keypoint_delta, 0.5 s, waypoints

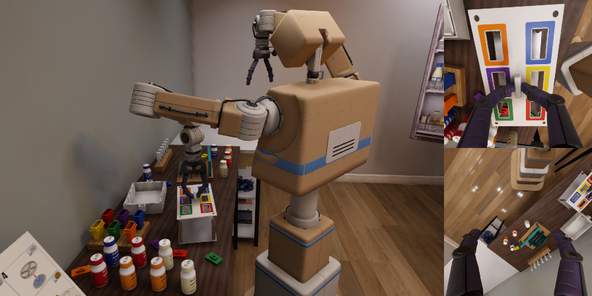R 171 170 1331, -2 100 2, -78 0 -63, 126, tips 0 -74 146, 0 74 147. L -108 549 974, 0 100 0, 99 0 14, 5, tips 0 11 145, 0 -10 146. Base. Camera 683, 0 35 94, 100 1 0

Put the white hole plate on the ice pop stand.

R500500500501501500501501501 L500504500496500498506500499t500481490i500529484 B500500500
